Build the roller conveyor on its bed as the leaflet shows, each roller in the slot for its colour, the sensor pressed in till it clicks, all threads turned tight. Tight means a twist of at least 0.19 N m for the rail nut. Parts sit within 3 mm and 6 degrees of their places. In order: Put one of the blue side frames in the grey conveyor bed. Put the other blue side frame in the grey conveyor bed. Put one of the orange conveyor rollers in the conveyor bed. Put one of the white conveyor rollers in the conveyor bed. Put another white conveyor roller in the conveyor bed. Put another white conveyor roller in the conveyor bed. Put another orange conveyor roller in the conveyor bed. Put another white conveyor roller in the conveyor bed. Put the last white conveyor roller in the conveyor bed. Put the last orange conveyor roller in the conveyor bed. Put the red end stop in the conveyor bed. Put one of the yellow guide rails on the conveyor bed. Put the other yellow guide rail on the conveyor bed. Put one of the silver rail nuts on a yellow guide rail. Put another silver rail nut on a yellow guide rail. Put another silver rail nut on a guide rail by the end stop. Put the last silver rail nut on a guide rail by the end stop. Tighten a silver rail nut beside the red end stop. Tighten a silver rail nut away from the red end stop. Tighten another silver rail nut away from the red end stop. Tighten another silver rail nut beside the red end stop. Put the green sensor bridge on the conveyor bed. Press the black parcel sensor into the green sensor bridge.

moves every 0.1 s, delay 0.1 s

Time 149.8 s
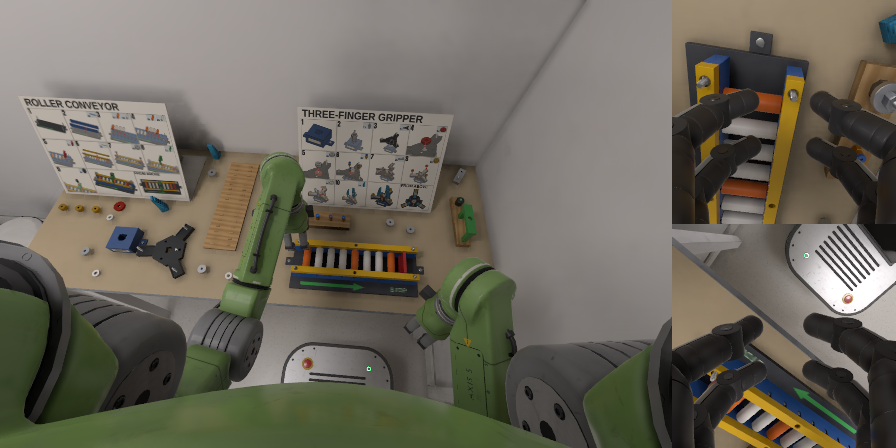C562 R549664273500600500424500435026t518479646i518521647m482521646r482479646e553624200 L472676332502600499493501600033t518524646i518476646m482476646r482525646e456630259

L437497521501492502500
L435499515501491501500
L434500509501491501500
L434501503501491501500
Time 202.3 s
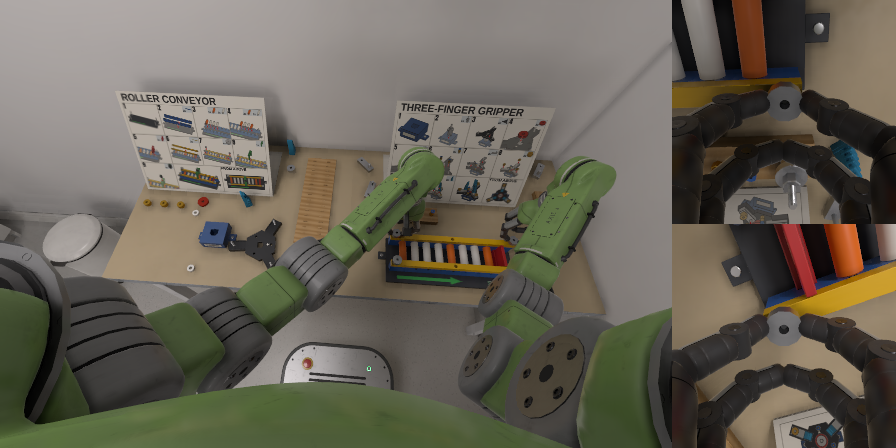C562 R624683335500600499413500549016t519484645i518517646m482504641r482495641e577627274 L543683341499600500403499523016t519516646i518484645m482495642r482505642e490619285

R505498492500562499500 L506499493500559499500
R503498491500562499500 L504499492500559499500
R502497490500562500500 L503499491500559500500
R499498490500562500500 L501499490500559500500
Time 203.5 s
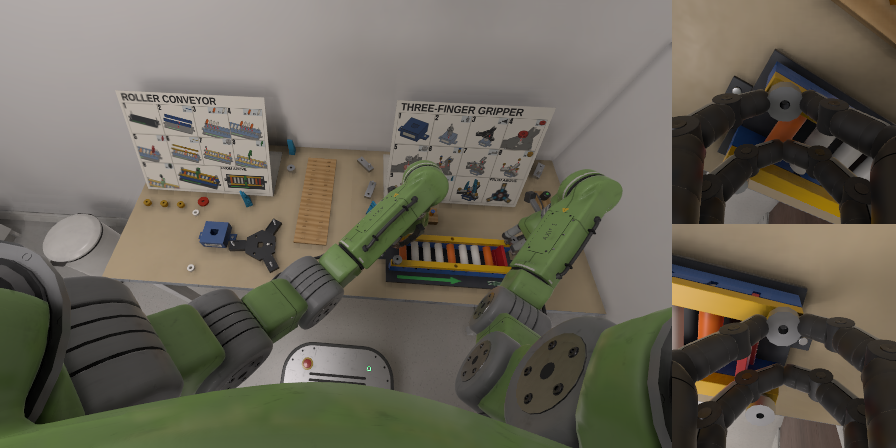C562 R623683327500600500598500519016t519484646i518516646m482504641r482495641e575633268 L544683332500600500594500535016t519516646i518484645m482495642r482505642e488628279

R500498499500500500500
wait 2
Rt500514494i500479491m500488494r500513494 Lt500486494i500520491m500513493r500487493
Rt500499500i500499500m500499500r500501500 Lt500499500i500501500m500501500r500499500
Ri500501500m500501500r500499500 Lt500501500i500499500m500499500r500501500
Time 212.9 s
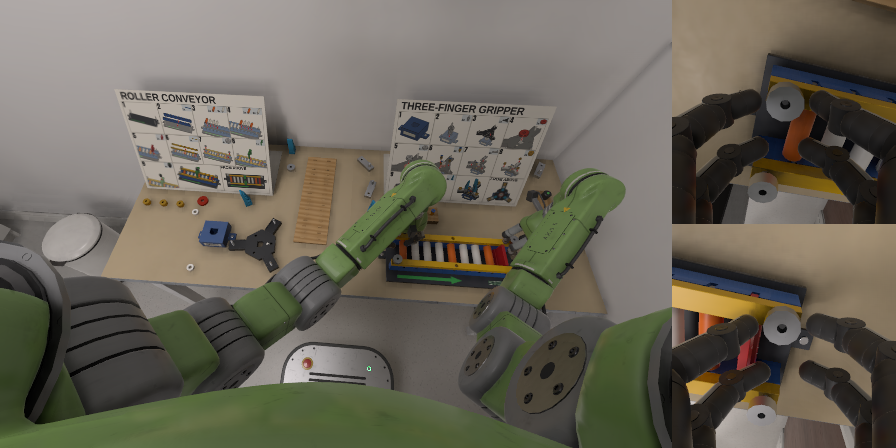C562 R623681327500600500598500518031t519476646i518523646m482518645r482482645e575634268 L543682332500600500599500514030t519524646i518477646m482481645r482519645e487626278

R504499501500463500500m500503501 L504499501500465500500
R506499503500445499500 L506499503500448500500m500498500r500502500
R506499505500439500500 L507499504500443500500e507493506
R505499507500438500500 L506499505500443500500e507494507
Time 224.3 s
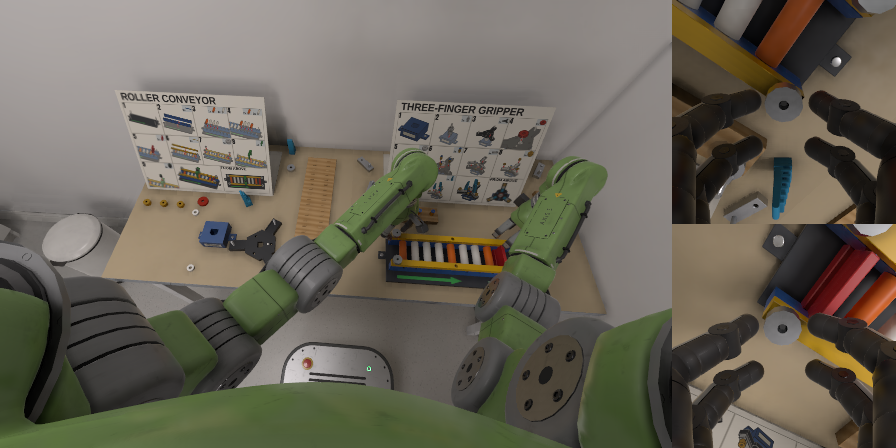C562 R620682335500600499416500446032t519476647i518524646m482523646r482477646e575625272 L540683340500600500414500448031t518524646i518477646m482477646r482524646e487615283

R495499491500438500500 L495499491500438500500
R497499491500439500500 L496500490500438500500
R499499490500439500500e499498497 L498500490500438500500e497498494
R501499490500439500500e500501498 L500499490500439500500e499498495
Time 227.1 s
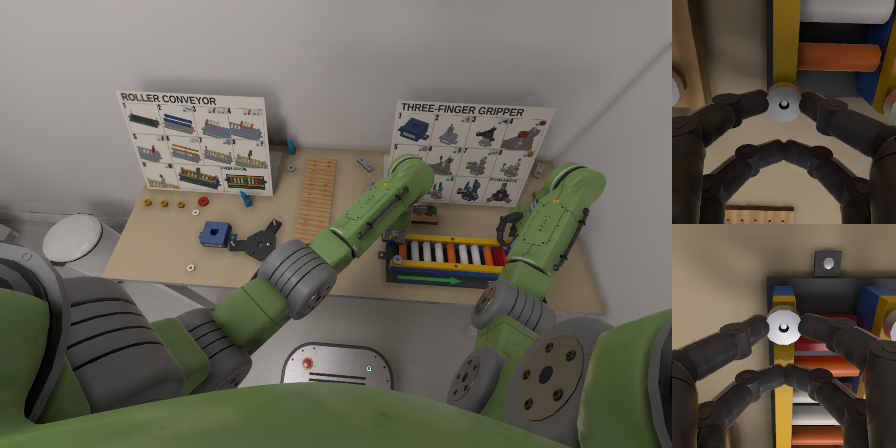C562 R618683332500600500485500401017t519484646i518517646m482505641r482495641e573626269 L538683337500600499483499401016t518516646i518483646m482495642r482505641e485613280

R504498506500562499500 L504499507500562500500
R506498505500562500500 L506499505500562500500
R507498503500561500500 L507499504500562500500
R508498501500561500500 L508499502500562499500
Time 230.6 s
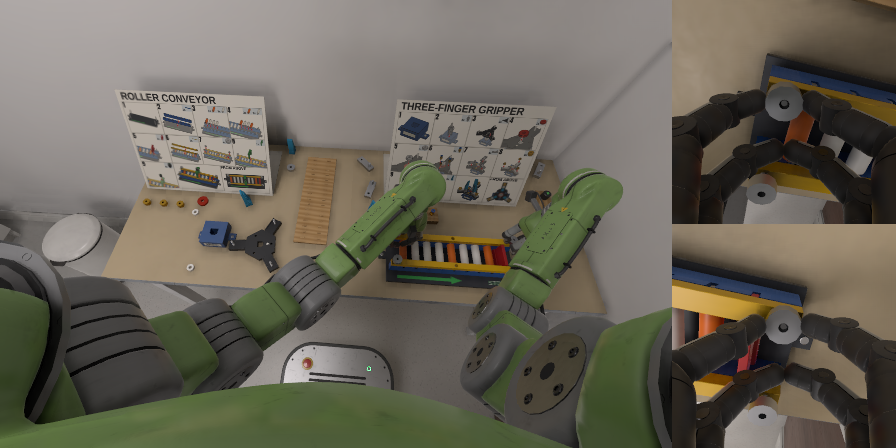C562 R623682327500600500598500518022t519481646i518519646m482507642r482492642e575635268 L543683332500600500599500514022t518519646i518481647m482493642r482508642e487625278

Rt500495500i500505500m500509502r500491502 Lt500505500i500495500m500490502r500509502
Rm500512504r500489504 Lm500488503r500512503
Rt500498501i500502501m500512504r500489504 Lt500502500i500497500m500488503r500511503
Rm500508502r500492502 Lm500492502r500508502
R500499500500491500500m500505501r500495501 L500499500500491500500
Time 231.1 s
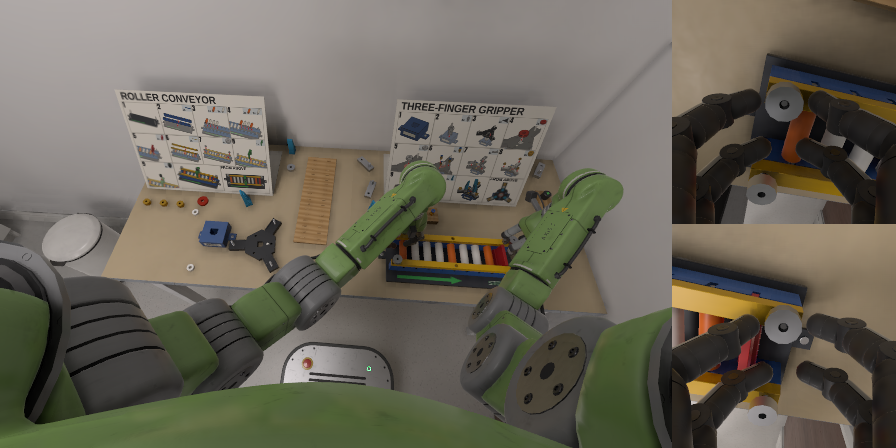C562 R623682327500600500598500518031t519477646i518523646m482518645r482482645e575635268 L543683332500600500599500514031t518523646i518477647m482482645r482518645e487625278

R504499501500469500500r500497501 L503499501500469500500
R507499503500450500500 L506499502500450500500m500498501
R507499504500441500500 L507499504500441500500e508493506
R505498505500440500500i500501500 L506499505500440500500e508494507
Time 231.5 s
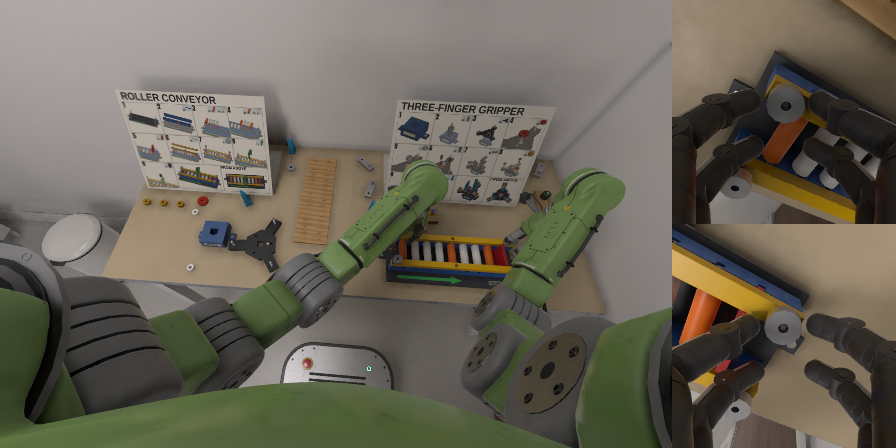C562 R625682328500600500584500554030t519477647i518523647m482523646r482477646e576634269 L544683333500600500586500551030t518523646i518477647m482477646r482522646e488623279

R504498507501440500500 L504499507500440500500r500501501
R501499508501440500500 L502499508500440500500
R499499508500440500500 L499499508500440500500
R498498508500440500500 L498498508501440500500
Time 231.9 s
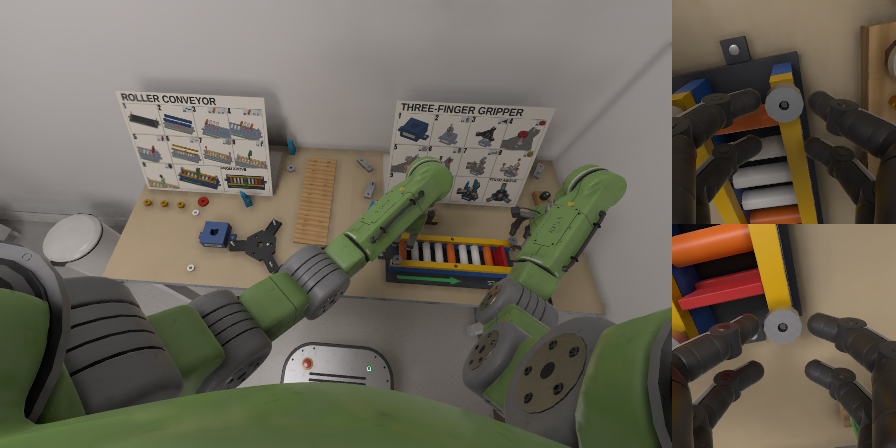C562 R626683331500600500513500599031t519477647i518524647m482523646r482477646e578631272 L546684336500600500517501599030t518523646i518477647m482476647r482523647e491621282

R496498508500441500500 L496498508501440500500
R494499507500441500500 L494499507500440500500
R492499505500441500500 L493499505500441500500
R491499503501440500500 L492499504500441500500
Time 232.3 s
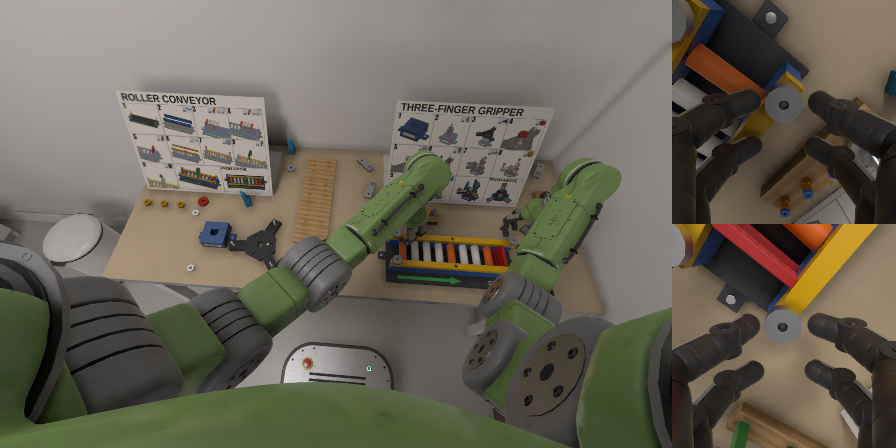C562 R625683335500600499433500574031t519477647i518524647m482523646r482477646e578629274 L545683339499600500435500576030t518523646i518477647m482476647r482524647e491617284

R491498502501440500500 L490499502500440500500
R490498500500440500500 L490499500500440500500
R490499498500440500500 L490500498500440500500
R490499497500440500500 L490499497501440500500e494502497
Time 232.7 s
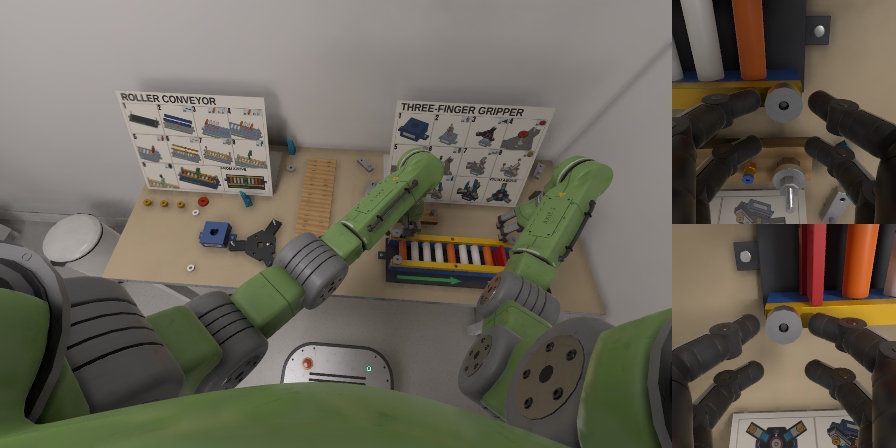C562 R622683336500600500400500508031t519477647i518524647m482523646r482477646e576628274 L542683341500600499401500511030t518523646i518477647m482476647r482524647e489615285

R491499495500440500500 L491499495501440500500
R492499493501440500500 L492499493500440500500
R494500491501441500500 L493500492500440500500
R496499491500441500500 L495499491500440500500
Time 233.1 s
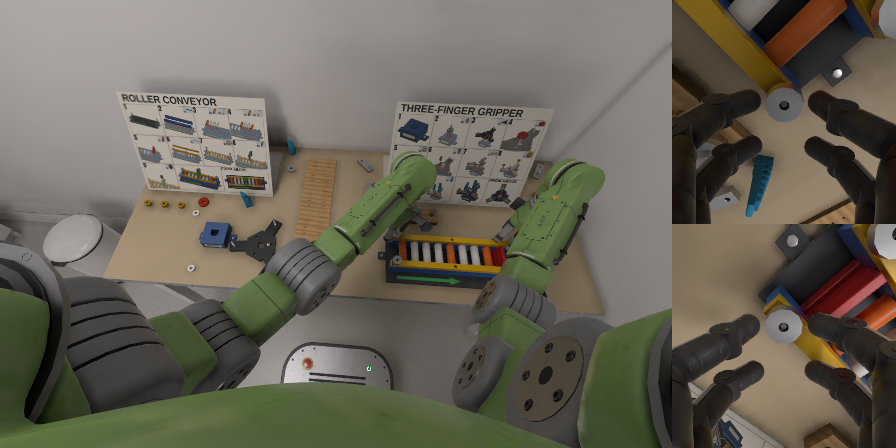C562 R619684334500600500438500422031t519477647i518524647m482523646r482477646e574627271 L539684339500600500435500424030t518523646i518477647m482476647r482524647e486616282

R497499490500440500500 L497499490500440500500
R499499490500440500500 L499499490500440500500
R501499490500440500500 L501500490500440500500
R502498492500449500500 L502499492500449500500
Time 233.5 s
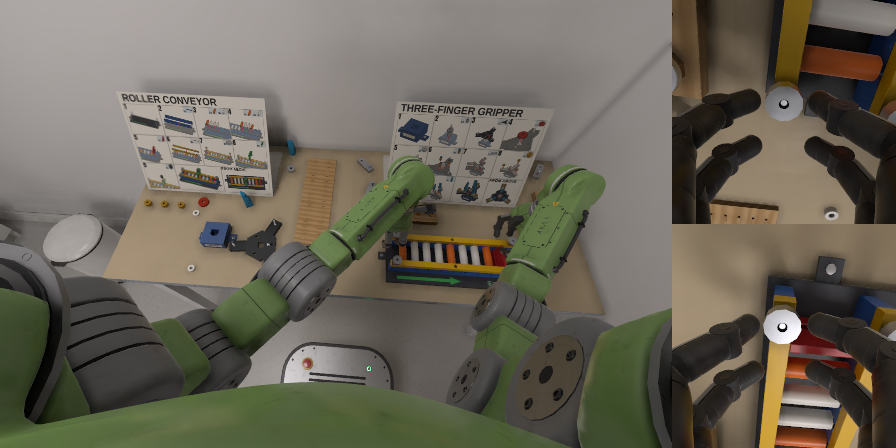C562 R618684331500600500519500402031t519477647i518524647m482523646r482477646e572626268 L538684336500600500516500401030t518523646i518477647m482476647r482524647e485614280

R501499496500472500500 L500499495500472500500
R500499498500491500500
L499500499500499500500
hold
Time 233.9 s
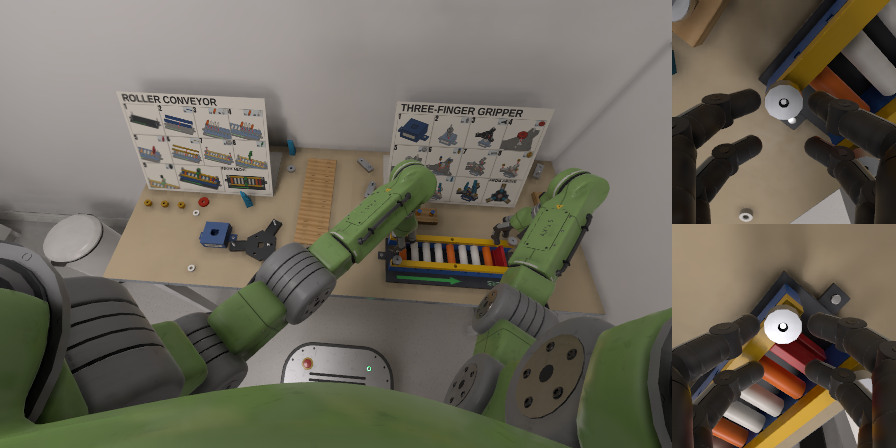C562 R618683329500600500561500421031t519477647i518524647m482523646r482477646e572625267 L538684334500600500559500419030t518523646i518477647m482476647r482524647e485612279

hold
Rt500505500i500495500m500497500r500504500 Lt500496500i500504500m500505500r500495500
Rt500510500i500490500m500491500r500510500 Lt500490500i500510500m500511500r500494500
Rt500505498i500493498m500493498r500507498 Lt500495500i500510500m500506500r500494500
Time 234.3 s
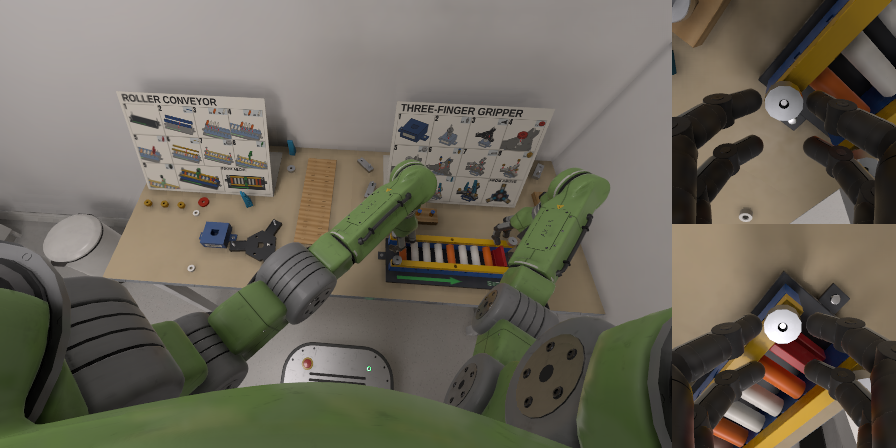C562 R619683329500600500561500421026t519480647i518522647m482521646r482479647e572625267 L539684334500600500559500419026t518521646i518479647m482479647r482521647e485612279

Rt500513494i500482492m500482493r500518492 Lt500501500i500501500m500506500r500494500
Rt500522489i500469483m500472485r500528484 Lt500496499i500506498m500505499r500495499
Rt500526487i500465480m500471483r500529483 Lt500484494i500521491m500520491r500482492
Rt499528487i500463480m500477487r500523487 Lt500474488i500534482m500531482r500470483
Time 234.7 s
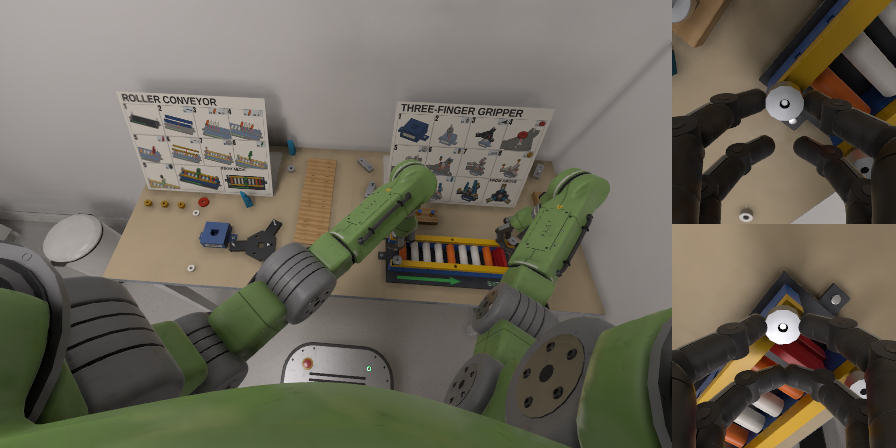C562 R619684329500600500561500421019t519482646i518517645m482506641r482495640e572625267 L538684334500600500559500419021t518518647i518481647m482488646r482514646e485612279

Rm500477487 Lt500471485i500539477m500530480r500470481
R498498500500508499500 L498499501500509499500t500473487i500538479m500524485r500476485
R496498502500529499500t500527486m500477486 L497499504500531499500t500474487i500537480m500523486
R495498505500547500500 L496499507501550500500i500536480m500522486r500477486
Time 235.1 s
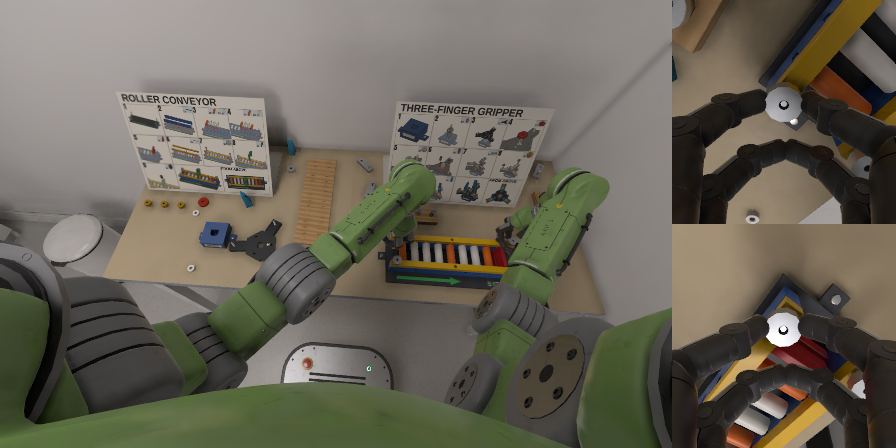C562 R618684329500600500554500416017t518484646i518517646m482505641r482495641e572625267 L538684334500600499551499414018t518517646i518483646m482496642r482506642e484612279

R496499507500555500500e502501504 L497499508501558500500t500476488i500535481m500521487r500478487e502508506
R498499508500556500500e502498504 L499499508500560500500i500534482e504508507
R500498507500555500500 L501499508500560500500i500533482m500520488r500479488
R502498507500555500500 L503499507500560500500
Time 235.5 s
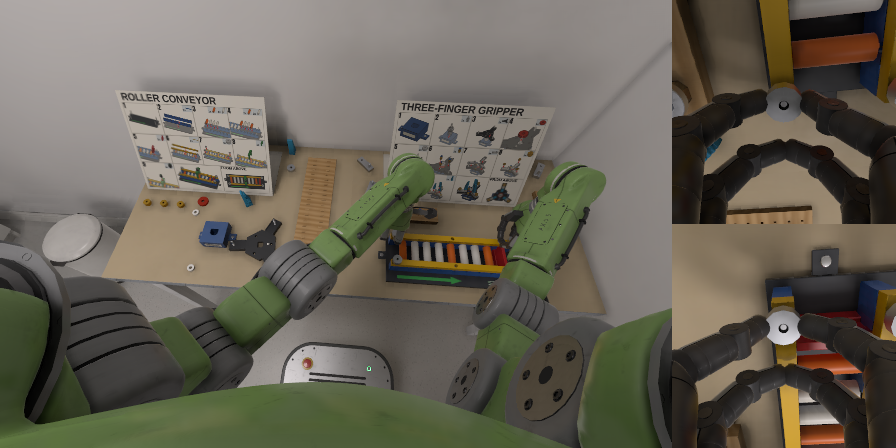C562 R618682332500600500479500402017t518484646i518517646m482505641r482495641e573624269 L538683338500600500470500404017t519516646i518483646m482496642r482506643e485614281

R504498506500555500500 L505498506500560500500
R505498505500556499500 L506498505500560500500
R506498504500556499500 L507499503500560500500
R506498502500555499500 L508499501500560499500
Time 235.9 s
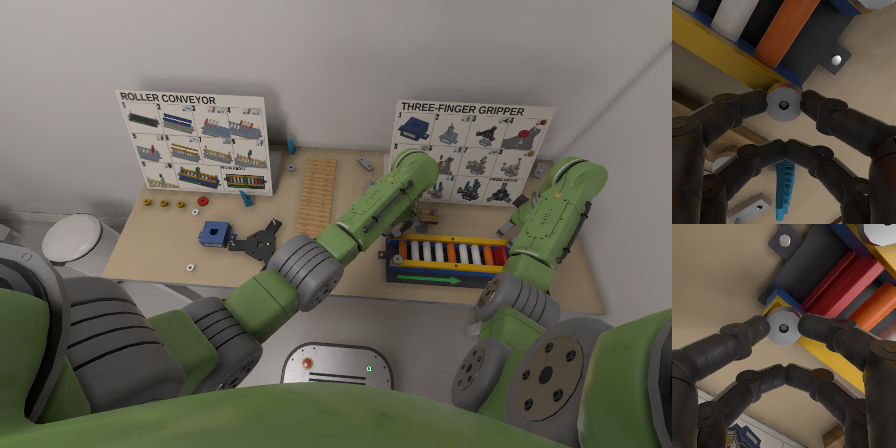C562 R619682335500600500421499439017t518484646i518517646m482505641r482495641e575625272 L540683340499600499413499451017t519516646i518483646m482496642r482506643e488615284

R507498501500555500500 L508498499500560499500
R507498499500555500500 L508498497500560500500
R507498497500556500500 L508499495500560500500
R507498496500556499500 L506499493500560500500
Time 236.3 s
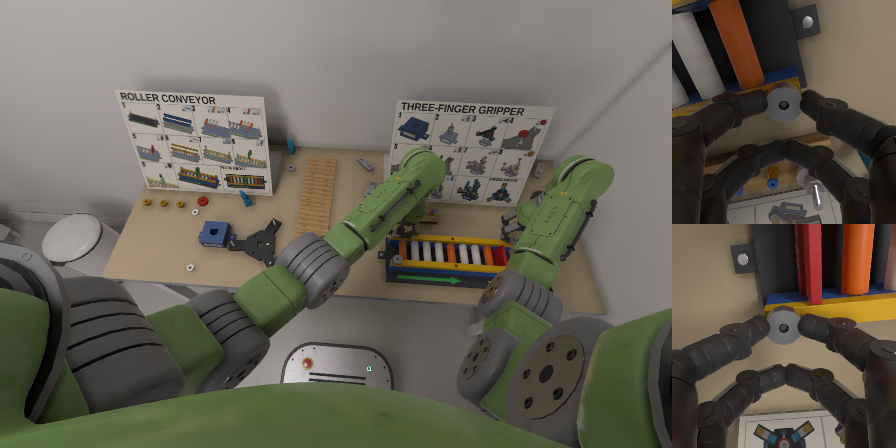C562 R623682335500600500403500523017t518484646i518517646m482505641r482495641e577626274 L544683340499600500411499545017t519516646i518483646m482496642r482506643e490615285

R506498494500555499500 L505498491500560499500
R505498493500555500500 L503498492500551499500
R503498492500555500500 L501499495500529500500
R502498493500547500500
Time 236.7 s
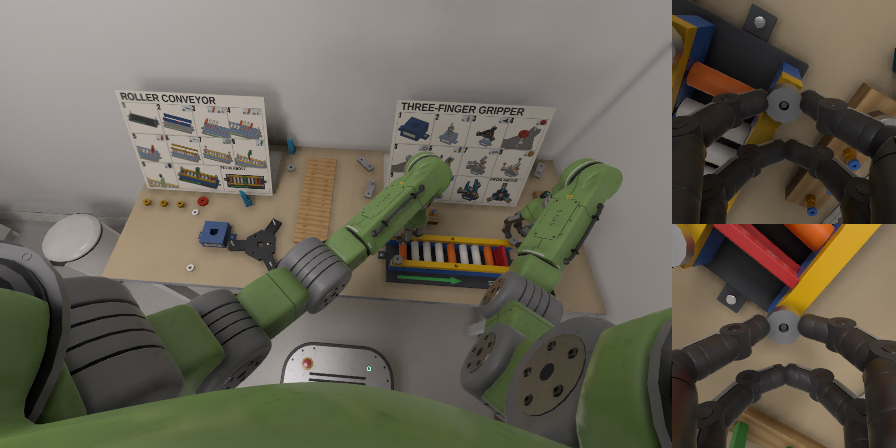C562 R626682333499600500449500586017t518484646i518517646m482505641r482495641e578628273 L546683338500600500467500594017t519516646i518483646m482496642r482506643e491618283

R500498495500527500500
R500498498 Lt499477489i501532483r500480488
Rt500526487i499464479r500523486
hold
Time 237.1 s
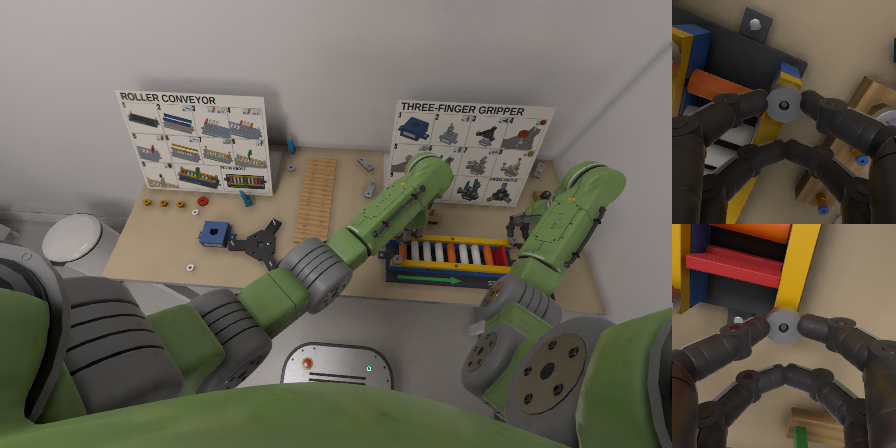C562 R626682332499600500481500598017t518484646i518517646m482505641r482495641e578629272 L546683338499600500470500595017t519516646i518483646m482496642r482506643e491618283

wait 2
L499498498
hold
Ri499464479
R499498499i499464479
Ri499464479
R499498499500501499500t501526487i499464479 L499498498500501500500
R499498498500510500500i498464479 L500498497500510500500
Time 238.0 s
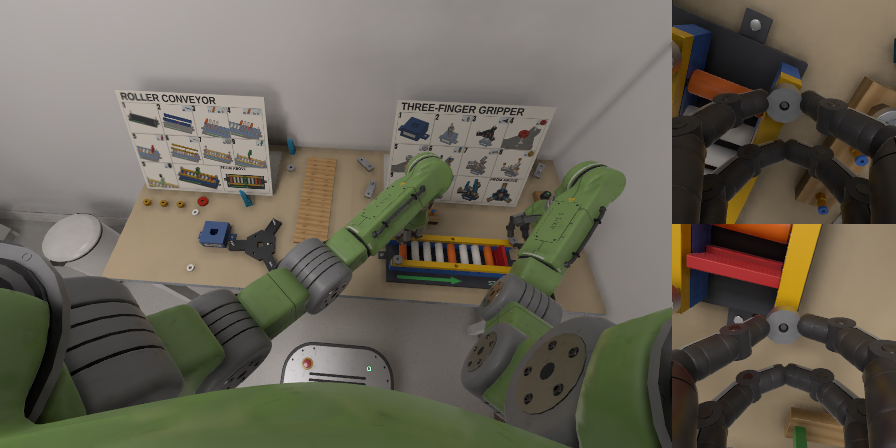C562 R626682332500600500480500598017t518484646i518517646m482505641r482495641e578629272 L546683338499600500469500595017t519516646i518483646m482496642r482506643e491618283

R499498496500522500500i498464479 L500498495500522500500
R499498494500530500500i498464479 L500498494500530500500
R499498494500531500500i498464479 L499498493500531500500
R498498496500522500500i498464479 L499498495500521500500
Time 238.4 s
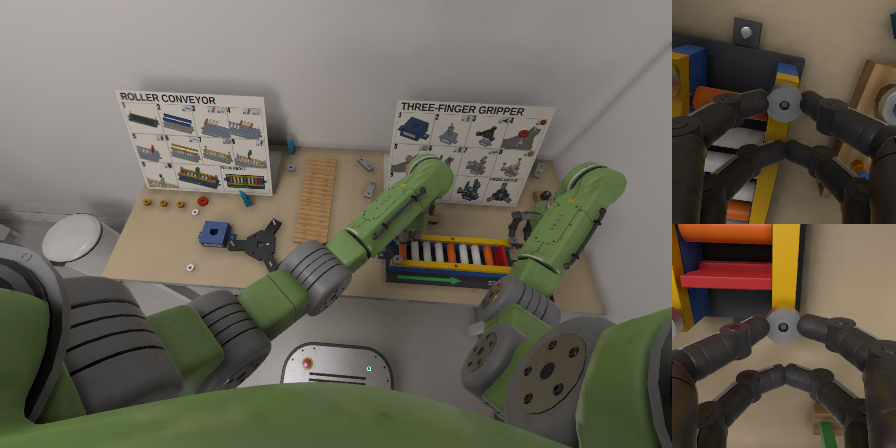C562 R626682331500600500506500600017t518484646i518516646m482505641r482495641e578630272 L546683336499600500495500600017t519516646i518483646m482496642r482506643e491619282

Ri498464479 L499498497500509500500
Ri498464479
R499498499i498464479
R499498499501501500500i498464479 L499498498500501500500
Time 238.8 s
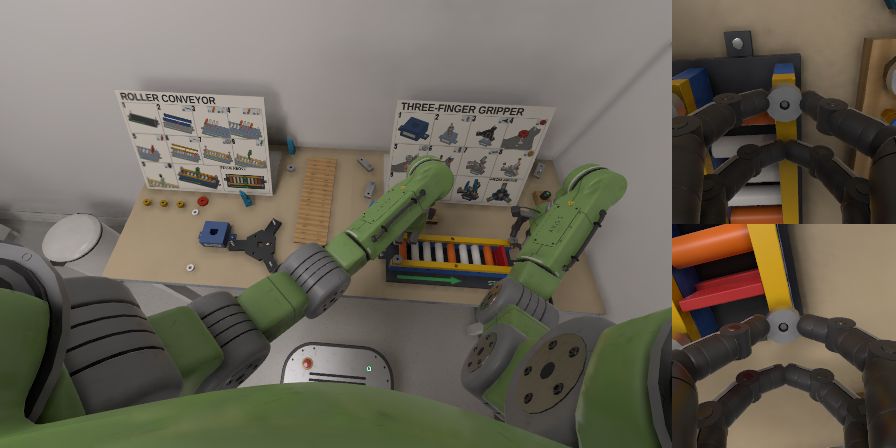C562 R626682330500600500525500597016t518484646i518516646m482505641r482495641e577631271 L546683336499600500514500599017t519516646i518484646m482496642r482506643e491619282

R498498498501511500500i498464479 L498498497500511500500
R498498496500523500500i498464479 L498498495500523500500
R497498495500530500500i498464479 L497498494500530500500
R496498495500531500500i498464479 L497498494500530500500
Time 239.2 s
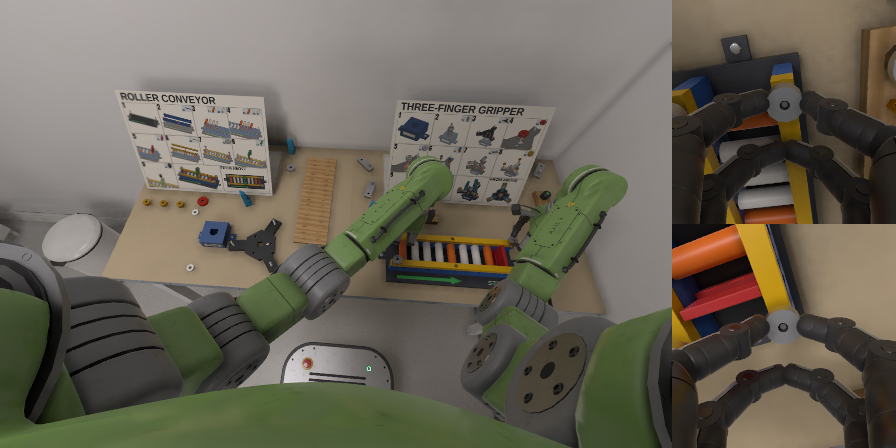C562 R626682330500600500539500592016t518484646i518516646m482505641r482495641e577632271 L546683335500600500529500596017t519516646i518484646m482496642r482506643e490620281

R497498496500522500500i498464479 L497499496500521500500i501532484
R498499498500510500500i498464479 L498499497500510500500
Ri498464479 Li501532484
Ri498464479 Li501532484m500519489
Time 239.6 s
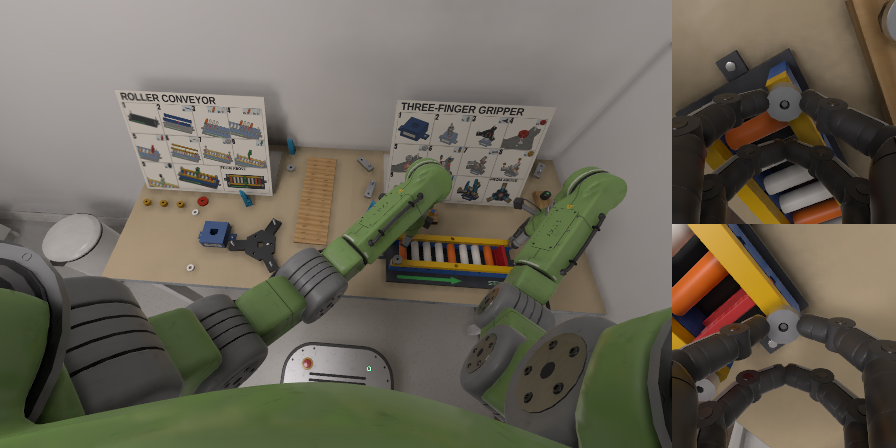C562 R625682328500600500564500577016t518484646i518516646m482505641r482495641e577633270 L546683334500600500555500583017t519516646i518483646m482496642r482506643e489621280

R499498499500502500500i498464479 L499499498500501500500i501531484
R498498498500514500500i498464479 L497498497500514500500i501531484r500480489
R496498496500528500500i498464479 L495498495500531500500i501531484
R496498496501525500500i497464479 L495499496500528500500i502531484
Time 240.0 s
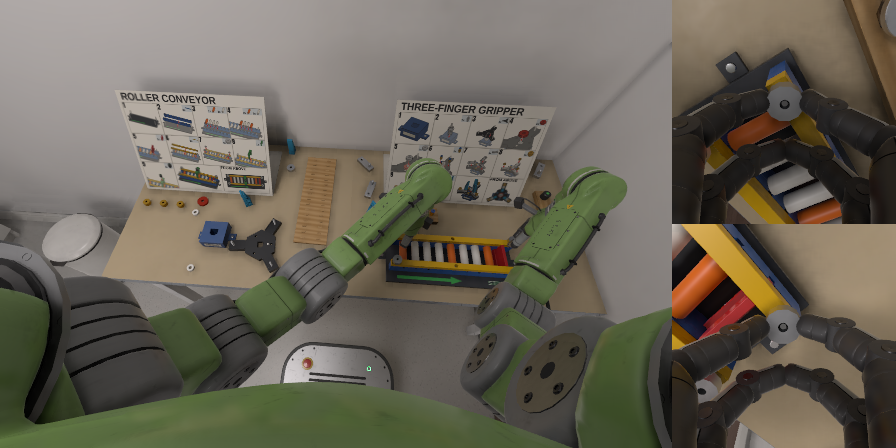C562 R625682328500600500570501571016t518484646i518516646m482505641r482495641e576633270 L546683333500600500562500578017t519516646i518484646m482496642r482506643e489622280

R497499498501513500500i497464479 L497499497500514500500i502531484
Ri497464479 Li502531484
Ri497464479 Li502531484
Ri497464479 Li502531484
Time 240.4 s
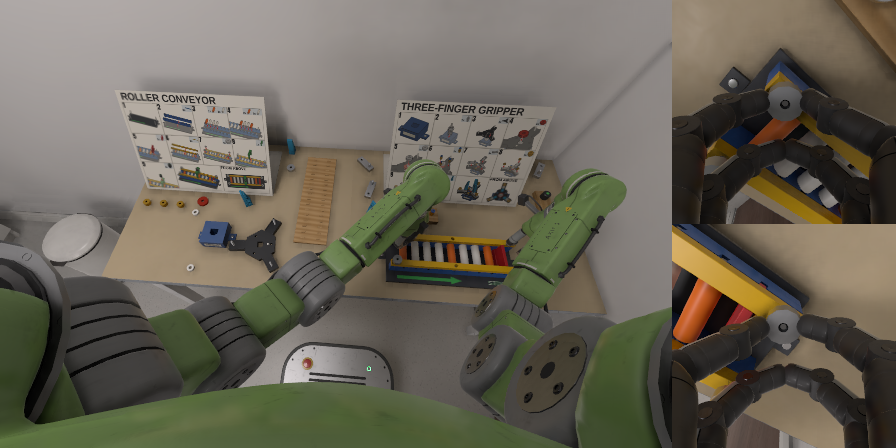C562 R624682328499600500584500554017t518484646i518516646m482505641r482495641e576634269 L545683333500600500580500561017t520517646i518483646m482496642r482506643e488623279

R499498499i497464479 Li502531484
Rt501516493i498477489m500485492r500514492 Lt499486494i501520492m500512494r500488494
Rt500503499i500496499m500497499r500503499 Lt500498499i500504499m500502499r500498499
Rt500499500i500501500m500501500r500499500 Lt500501500i500499500m500499500r500501500
Rt500499500i500501500m500501500r500499500 Lt500501500i500499500m500499500r500501500
Rt500499500i500501500m500501500r500499500 Lt500501500i500498500m500499500r500501500
Rt500498500i500501500m500502500r500498500 Lt500501500i500498500m500498500r500502500
Rt501495500i500504500m500509502r500491502 Lt499505499i500494499m500489501r500509501
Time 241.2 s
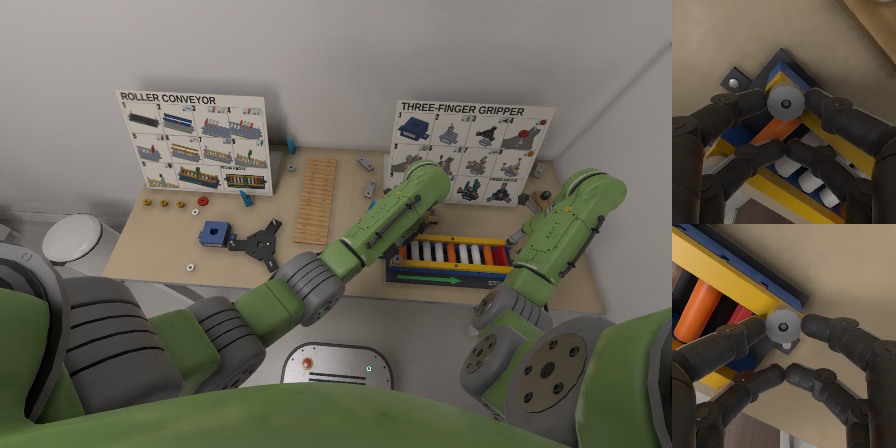C562 R624682328500600500584500554022t517481646i518519646m482508642r482493642e576634269 L545683333500600500580500560022t520520647i518482647m482494643r482509643e489623280

Rt501495500i500505500m500511503r500488503 Lt499506499i500495499m500486502r500511502
Rt501498500i500503500m500511503r500488503 Lt499503500i500497500m500487503r500510503
Rm500508502r500492503 Lt499500500r500507502
Rr500495502 Lm500496501
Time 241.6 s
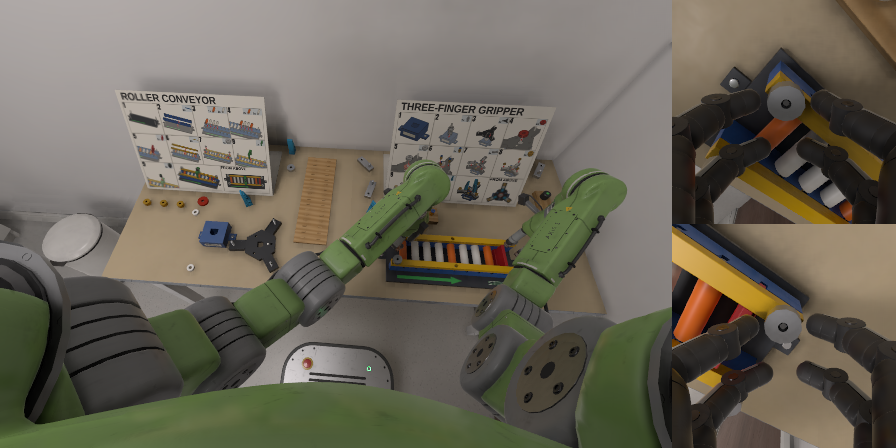C562 R624682328499600500584500554031t518476646i518523646m482518645r482482644e576634269 L545683333500600500580500560032t519525646i518476646m482481645r482519645e488623280

Rm500503501 Lt500499500
Lm500498500
Rr500499500 Lr500501500
R499499499
hold
R499495499 L499495499
R499487499 L499486499
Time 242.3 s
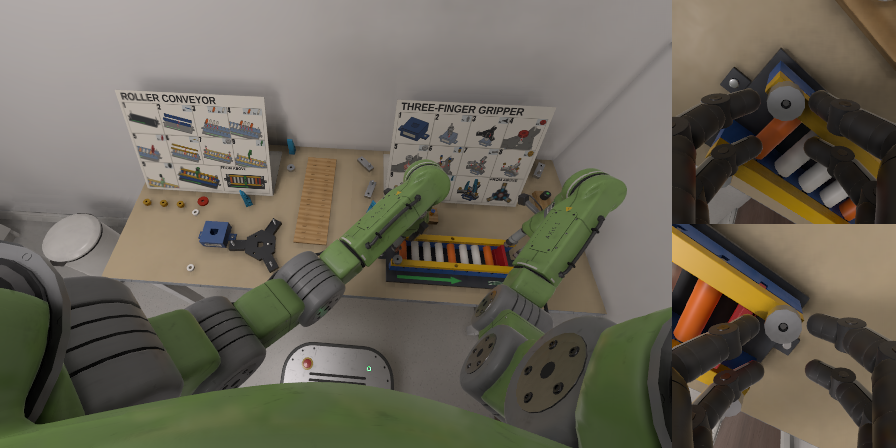C562 R624682328499600500584500554031t519477646i518523646m482523646r482477646e576634269 L545683333500600500580500560031t519524646i518476647m482477646r482523646e488623280

R499479499500496500500 L499479498500495500500e501497501
R499475497500487499500 L498478496500482500500
R498477496500476500500 L498480495500468500500
R497482494499463500500 L497483493500454500500
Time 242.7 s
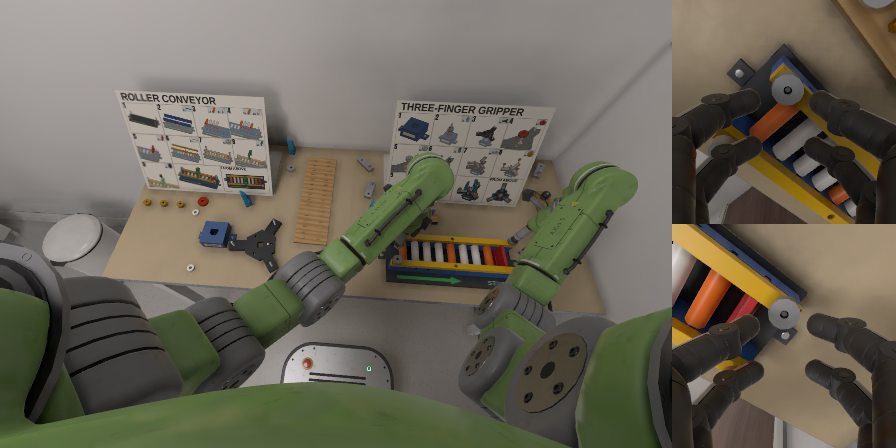C562 R624677328500600500582500557031t519477646i518523646m482523646r482477646e576632269 L545677332500600500576500565031t519524646i518476647m482477646r482523646e488622279

R497487493499453500500 L496486492500446500500
R496493492500447500500 L496488491500443500500
R496495492500445500500 L496489491499442500500
R496496492500445500500 L497490491499441500500
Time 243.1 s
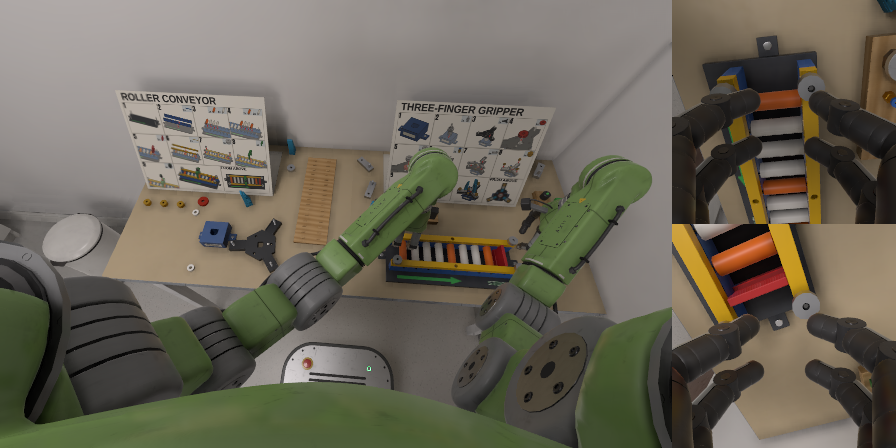C562 R624670325500600500529500596031t519477646i518523646m482523646r482477646e576629268 L544670329500600501509499600031t519524646i518476647m482477646r482523646e487619277

R497497491499445500500 L497491491499441500500
R497498491500445500500 L496492491500441500500
R496498492500444500500e498496496 L496493492500441500500e497493496
R496498492500444500500 L496494491500442500500
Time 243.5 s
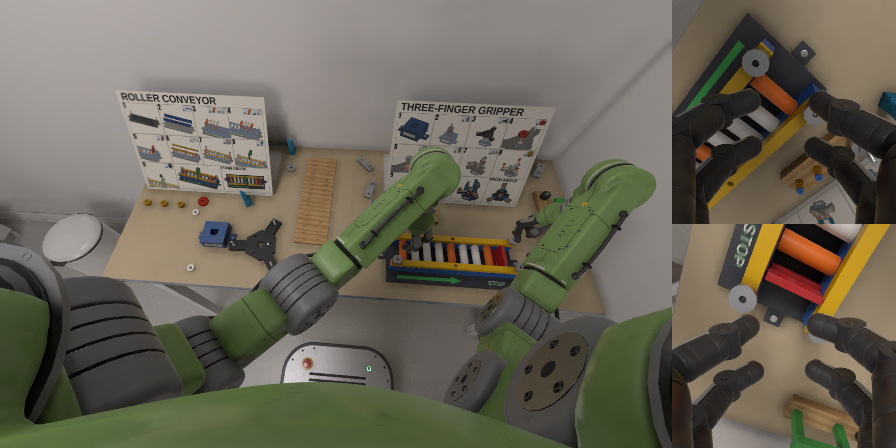C562 R623669322500600500452500588031t519477646i518523646m482523646r482477646e574626265 L543667326500600500431500572031t519524646i518476647m482477646r482523646e485614275

R496498492500445499500 L497495491499442500500
R496499491500445500500 L496497491499442500500
R496498492500445500500 L496498492500442500500
R497498492500445500500 L496499492500442500500
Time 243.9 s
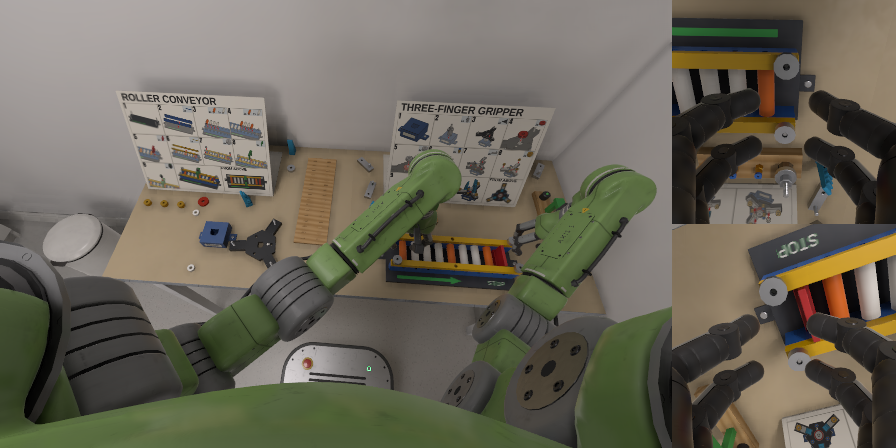C562 R621669319500600500407500536031t519477646i518523646m482523646r482477646e572625262 L542665323500600500400500507031t519524646i518476647m482477646r482523646e484611273

R496498492500445500500 L497500491500441500500
R496498492500445500500e498496498 L496501491500441500500e496495495
R497498492500445499500 L496502491500442500500
R497498492500445499500 L496504491500442500500
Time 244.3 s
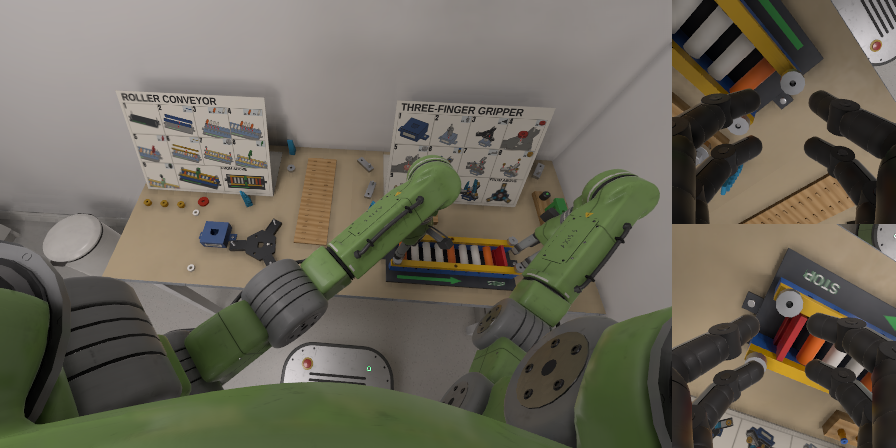C562 R620669316499600500414499449031t519477646i518523646m482523646r482477646e570622260 L541665320500600500437500423031t519524646i518476647m482477646r482523646e482608270

R496498491500445500500 L497505491500442499500
R496498491500445500500 L497507491500442499500e495500495
R496499491500445500500e497495496 L496509491500442500500e496505495
R496500492500445500500e498501498 L496510492500444500500e496505495
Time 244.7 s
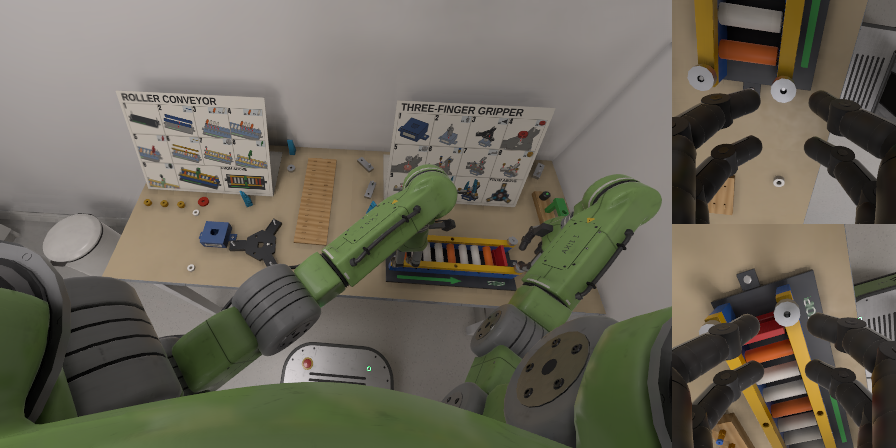C562 R619669313500600500476500403031t519477646i518523646m482523646r482477646e568620257 L540668316500600500515500401031t519524646i518476647m482477646r482523646e479607268

R497503492500446500500 L497512493500450500500e496508496
R497505493500449500500e497500497 L498513494500462500500e497508497
R497509493500456500500 L498513495500475500500
R497513495501468500500 L498507497500488500500
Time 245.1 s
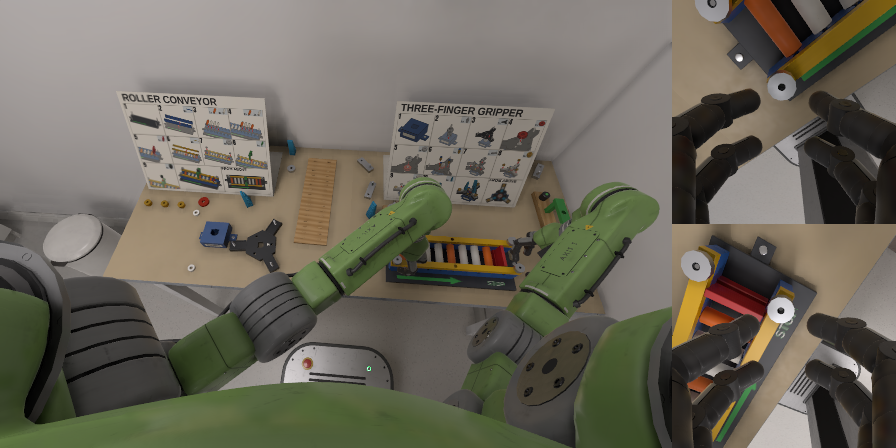C562 R618670310500600500543500410031t519477646i518523646m482523646r482477646e566620255 L539672314500600500572500431031t519524646i518476647m482477646r482523646e478610266

R497514496501480500500
R498508498500491500500
hold
hold
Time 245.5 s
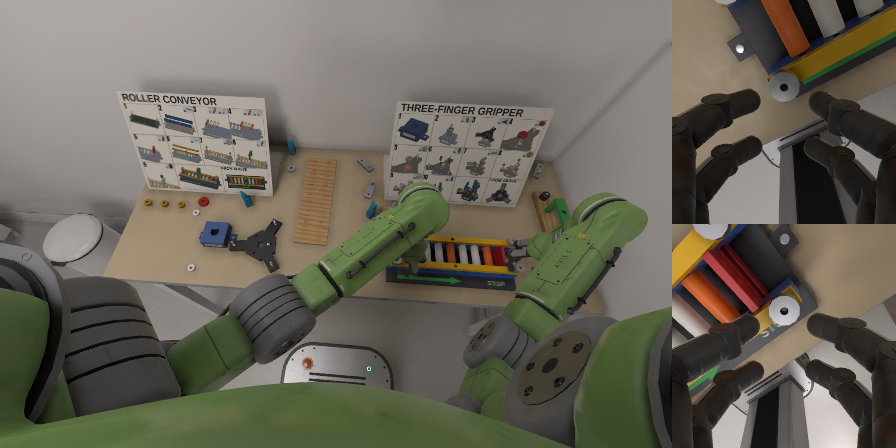C562 R618675308500600500576500435031t519477646i518523646m482523646r482477646e565621253 L539675313500600500582500443031t519524646i518476647m482477646r482523646e478610266

R500499499500496500500 L499508500
R501499498500490500500 L499516500501501500500
R502499498500486499500 L499519499
R502500498501484499500 L499516499501500499500
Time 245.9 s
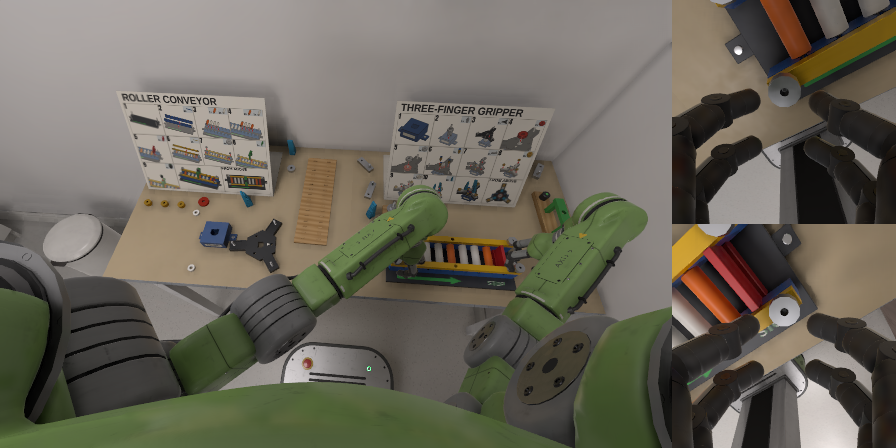C562 R618675308500600500579500439031t519477646i518523646m482523646r482477646e565621253 L538677313500600499582500443031t519524646i518476647m482477646r482523646e478611266

R501501498501484500500 L499509499
R501501498500484500500
R502501498500484500500
R502502498500485500500
